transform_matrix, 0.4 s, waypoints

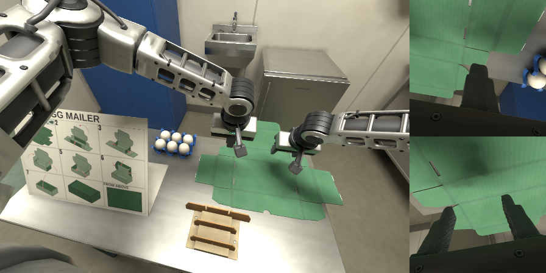R 543 -142 91, 42 4 -91, -9 100 0, 60. L 476 40 153, 29 3 -96, -9 100 0, 0. Base. Head 16 45. Camera 119 22 531, 68 19 -71, 27 -96 0
right matrix: -0.904 -0.089 0.417 0.543 -0.080 0.996 0.041 -0.142 -0.419 0.003 -0.908 0.091; gripper: 0.060
left matrix: -0.954 -0.091 0.285 0.476 -0.087 0.996 0.026 0.040 -0.286 0.000 -0.958 0.153; gripper: 0.000
base: 0.000 0.000 0.000
head: 0.275 0.784

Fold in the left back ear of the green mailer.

right matrix: -0.878 -0.102 0.468 0.568 -0.089 0.995 0.050 -0.135 -0.471 0.002 -0.882 0.059
left matrix: -0.947 -0.103 0.306 0.490 -0.097 0.995 0.034 0.034 -0.307 0.002 -0.952 0.131
base: 0.000 0.000 0.001
head: 0.271 0.778
